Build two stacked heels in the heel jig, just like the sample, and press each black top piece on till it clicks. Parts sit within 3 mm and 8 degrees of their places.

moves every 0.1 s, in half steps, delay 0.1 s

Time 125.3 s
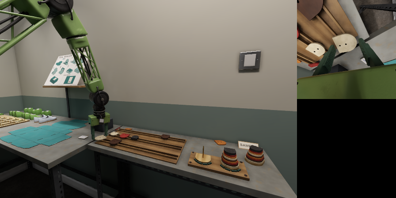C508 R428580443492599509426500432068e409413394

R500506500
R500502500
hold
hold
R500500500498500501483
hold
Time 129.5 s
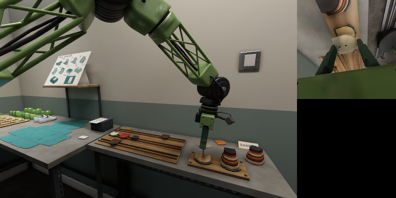C508 R559567385490599505458500409059e479436346

R500516500
R498516501
R500518500
R500524500
R500530500
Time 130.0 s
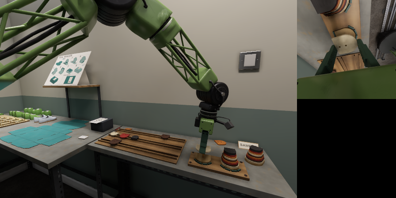C508 R560572385490599504458500409059e481439347

R500530500
R500530500
R500526500
R500520500
R500510500
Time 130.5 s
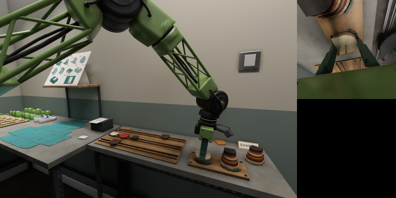C508 R559579385490599504458500409059e483443348

hold
hold
R500502500500500500510
R500502500500500500506
hold
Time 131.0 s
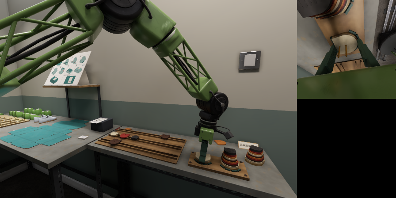C508 R559580385490599504458500409064e483443348

hold
R500488500
R500460500
R485434506
R456426517499500498500
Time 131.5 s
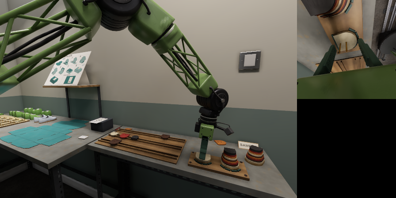C508 R558572385490599504458500409065e480438347

R423444533499502498500
R396474544499502498500
R383500549498502497500
R378506549498502497500
R378506549499502498500
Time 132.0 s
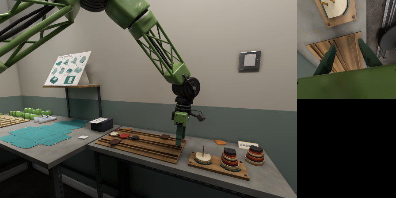C508 R531566397494600503456500410065e462422354

R378508549499502498500
R378506549499502498500
R378504549499504498500
R379508551499504498500
R379508551498502497500
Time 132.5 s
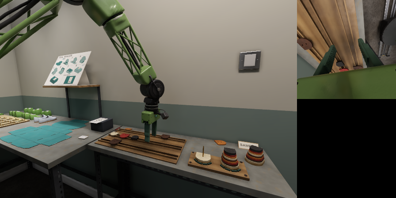C508 R498568410496600502454500411065e444413365

R378506549
R378506549499502498500
R383506549499502498500
R384506547499502498500
R400506542500502497500
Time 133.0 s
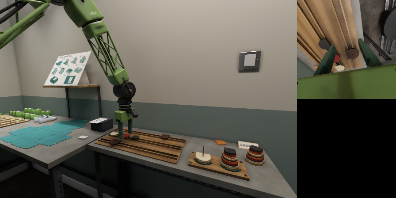C508 R465569423499600501452500412065e425408377

R421506531499502498500
R452502519500502500500
R480502509
hold
hold
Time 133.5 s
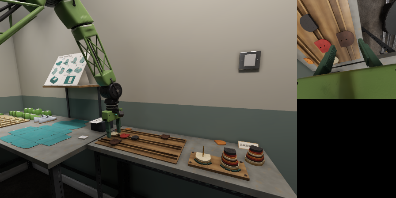C508 R454570428501600501451501413065e418407381

hold
R502514499
R500530500
R501536502498500501500
R500532500
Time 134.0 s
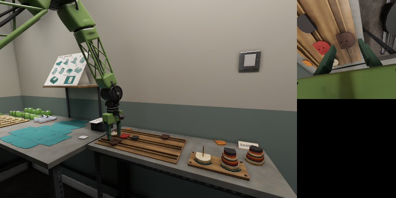C508 R454575428500600500451500413065e420410384

R500528500
R500524500
R500518500
R500514500
R500508500
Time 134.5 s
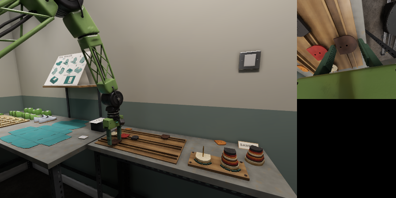C508 R454581428500600500451500413065e423414387

hold
hold
R500498500
hold
hold
R500500500500500500483
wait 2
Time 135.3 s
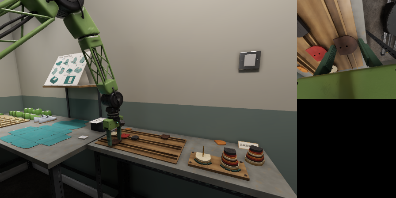C508 R454582428500600500451500413062e423415388

hold
hold
hold
R506488498
R517468493
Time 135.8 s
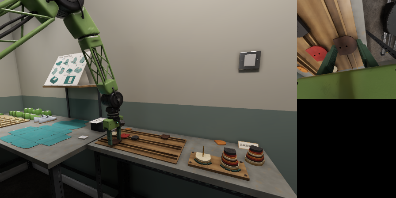C508 R454581428500600500451500413056e423414387

R543458482500498500500
R577466467
R602476457
R613482455500498500500
R614486454
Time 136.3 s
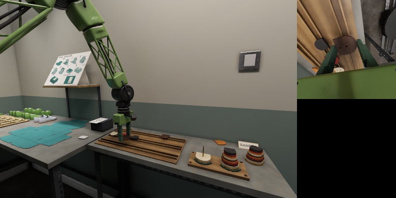C508 R476572419500600500453500412056e432411375

R614488454
R616486453499498498500
R616486453
R614488454500498500500
R614486454
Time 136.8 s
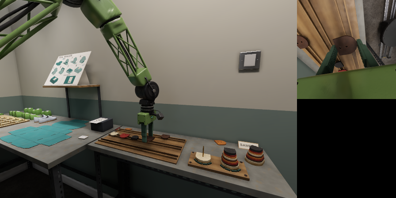C508 R507569407499600500454499411056e448416364

R614486454499498498500
R614486454
R614486454500498497500
R616486453502498499500
R611488453500498500500
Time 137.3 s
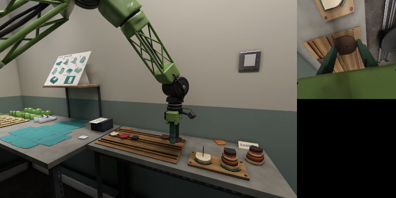C508 R538564394499600500456500410056e463423353

R608488455
R593490461499498498500
R571492472
R543496484
R518498495
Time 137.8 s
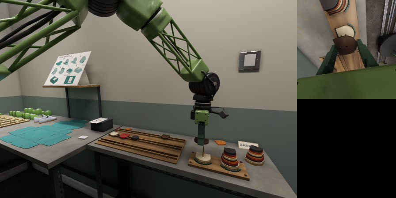C508 R560562385499600499457499410056e474432347

hold
hold
hold
hold
R499514498502500499500
R497526500
